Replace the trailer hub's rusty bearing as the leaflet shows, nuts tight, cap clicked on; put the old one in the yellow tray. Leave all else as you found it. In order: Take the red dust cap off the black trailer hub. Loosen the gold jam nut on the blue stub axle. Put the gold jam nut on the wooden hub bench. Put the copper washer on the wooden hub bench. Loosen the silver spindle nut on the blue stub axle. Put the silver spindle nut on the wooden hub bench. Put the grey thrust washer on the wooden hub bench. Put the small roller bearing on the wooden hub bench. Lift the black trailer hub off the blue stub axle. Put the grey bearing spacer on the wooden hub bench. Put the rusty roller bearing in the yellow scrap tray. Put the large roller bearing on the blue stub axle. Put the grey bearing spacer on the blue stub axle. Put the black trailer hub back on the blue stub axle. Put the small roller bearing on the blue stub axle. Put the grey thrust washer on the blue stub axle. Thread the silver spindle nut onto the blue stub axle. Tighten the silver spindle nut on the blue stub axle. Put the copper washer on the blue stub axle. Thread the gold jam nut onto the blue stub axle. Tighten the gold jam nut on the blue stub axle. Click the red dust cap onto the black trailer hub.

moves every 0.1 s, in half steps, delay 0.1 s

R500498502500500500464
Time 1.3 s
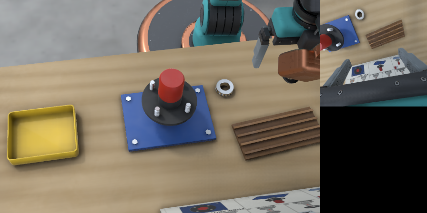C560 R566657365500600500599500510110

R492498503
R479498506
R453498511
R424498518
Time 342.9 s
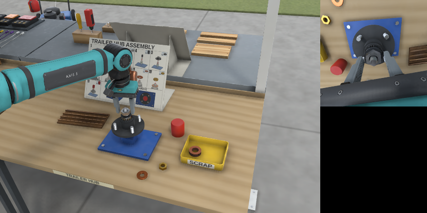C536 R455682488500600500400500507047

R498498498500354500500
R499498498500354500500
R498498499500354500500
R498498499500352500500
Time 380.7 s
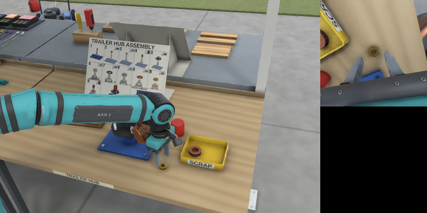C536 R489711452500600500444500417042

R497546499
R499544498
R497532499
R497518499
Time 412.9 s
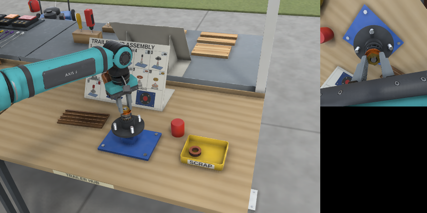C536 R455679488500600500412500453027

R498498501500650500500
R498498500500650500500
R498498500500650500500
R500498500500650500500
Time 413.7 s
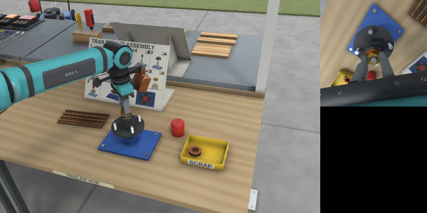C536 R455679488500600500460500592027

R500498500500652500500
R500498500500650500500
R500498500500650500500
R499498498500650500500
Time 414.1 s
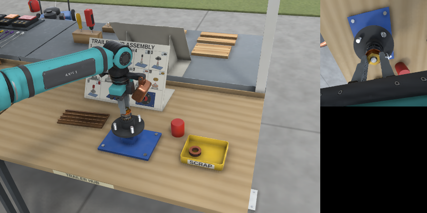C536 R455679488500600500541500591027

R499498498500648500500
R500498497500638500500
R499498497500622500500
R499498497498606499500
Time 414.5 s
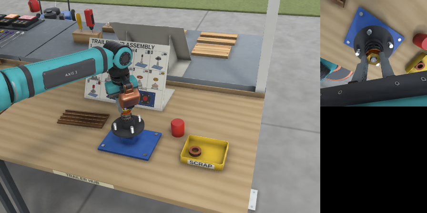C536 R455679489500600500594500535027

R498496498498584500500
R498496498500556500500
hold
hold
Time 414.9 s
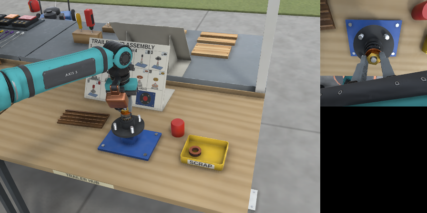C536 R455679488500600500599500488028

R498498498500508500500
hold
R500498498500506500540
R500498498500506500540
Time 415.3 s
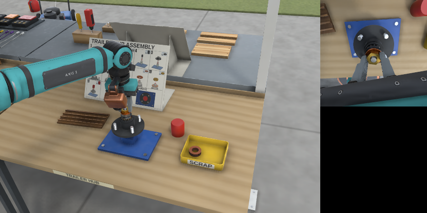C536 R455679488500600500599500484029

R498498498500506500540
R498496500500504500524
hold
hold
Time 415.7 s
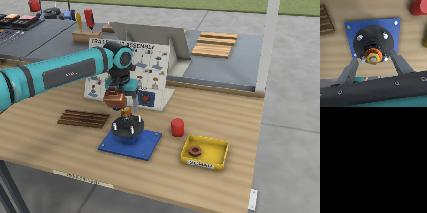C536 R455679488500600500598500482074

R498498498500500500500
R498484498
R500468498
R514450501
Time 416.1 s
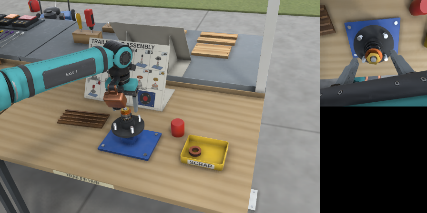C536 R455678488500600500598500482074

R534440508
R570446517
R604460525
R630484529
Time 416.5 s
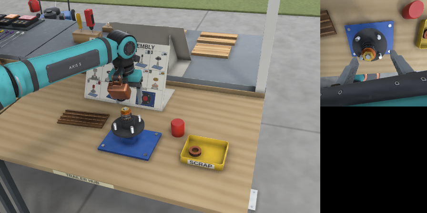C536 R461670490500600500598500482074

R640508531
R640532531
R634552530
R623574528
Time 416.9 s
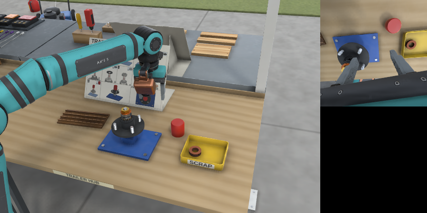C536 R484671495499600500598501482074

R608592525
R585604519
R561608513
R534592508
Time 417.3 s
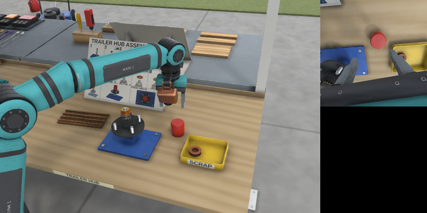C536 R501686499499600500598501482074

R517570503
R506540501
hold
R498504498
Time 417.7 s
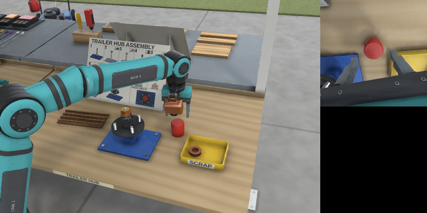C536 R504697500500600500598500482074

hold
hold
hold
R498512500
R498528500
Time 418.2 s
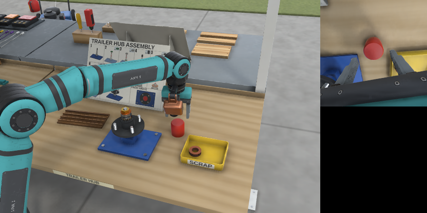C536 R504698500500600500598500482074

R498554500
R498570498
R496568499
R498552498
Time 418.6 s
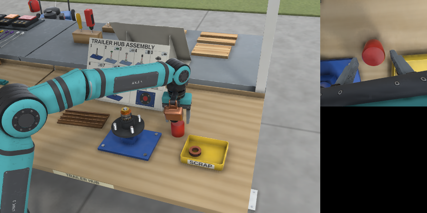C536 R504707500500600500598500482074

R498528498
R498512498
hold
hold
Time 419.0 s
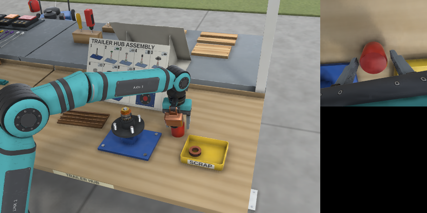C536 R504712500500600500598500482074

hold
R498496498500500500460
R498496498500500500460
R498496498500500500460
R498496500500500500490
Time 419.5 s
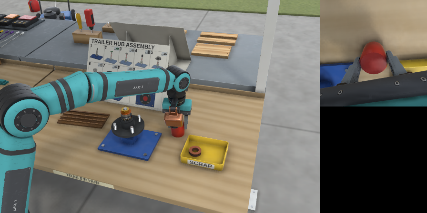C536 R504712500500600500598500482055

R498494500500500500490
R498482500500500500490
R496464499
R493430497
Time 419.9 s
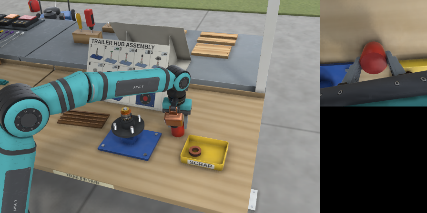C536 R504711500499600500598500482055

R487400496
R477378494
R464368491
R449368487
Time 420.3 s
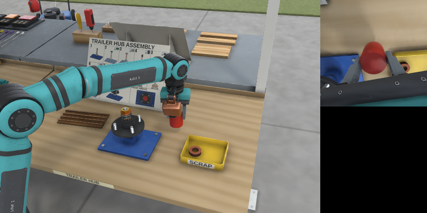C536 R502697500500600500598500481055

R436374484
R419386481
R406396477
R391410474
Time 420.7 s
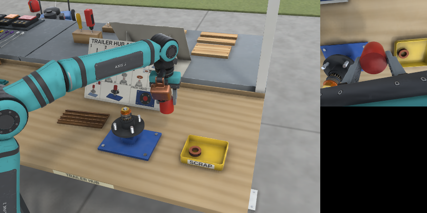C536 R492677497500600500598500482055

R383424471
R374442471
R370458469500500500500
R376476470
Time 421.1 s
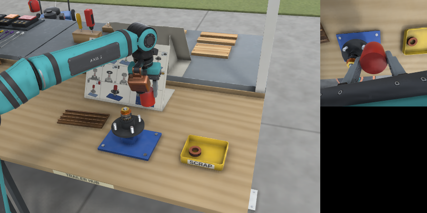C536 R474666493500600500598500481055

R389488472
R416500477
R442506484
R468506492
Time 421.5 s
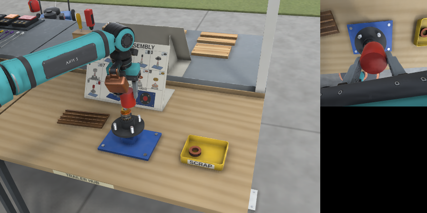C536 R457664489500600500598500481055

hold
hold
hold
hold
R498514498
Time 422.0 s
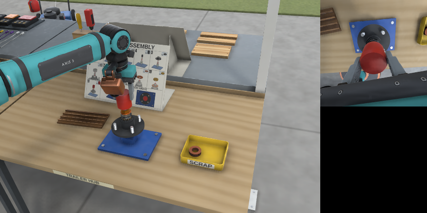C536 R455665488500600500598500482055

R498534498
R500560498
R500576498
R498572498
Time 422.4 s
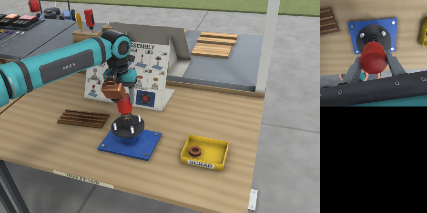C536 R455671488500600500598500482055

R498556498
R498536498
R498522498
R498516498
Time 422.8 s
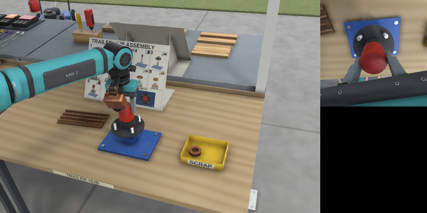C536 R455681488500600500598500482055

R498514498
hold
hold
R498506500
R498498500
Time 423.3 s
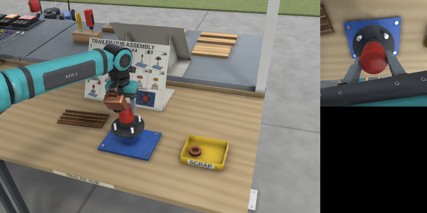C536 R455681488500600500598500482055

R498494498
R498490498
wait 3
R498490498500500500519
hold
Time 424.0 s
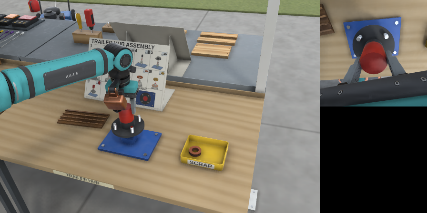C536 R455681488500600500598500482055

hold
hold
R500492500
R498480498
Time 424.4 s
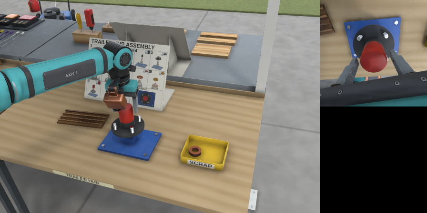C536 R455680488500600500598500482074

R498456498
R498426498
R498400498
R498380500
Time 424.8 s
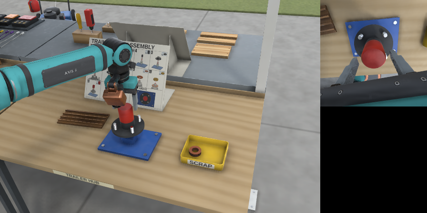C536 R455675488500600500598500482074

R498380498
R498388498
R498410498
R498436498
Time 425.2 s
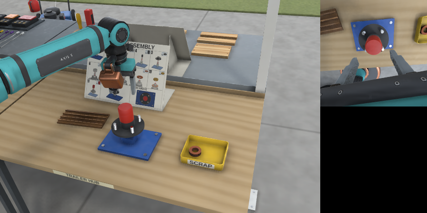C536 R455657488500600500598500482074

R498460498
hold
hold
hold
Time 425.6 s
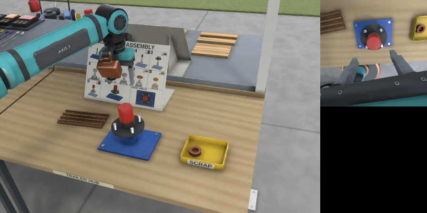C536 R455648488500600500598500482074

hold
hold
hold
hold
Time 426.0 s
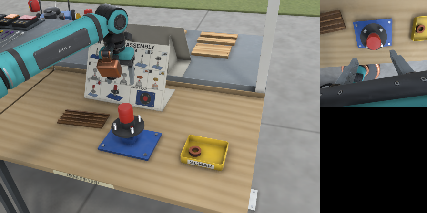C536 R455648488500600500598500482074

hold
hold
hold
hold
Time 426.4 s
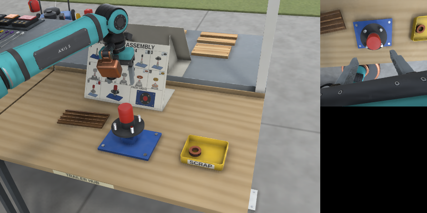C536 R455648488500600500598500482074

done
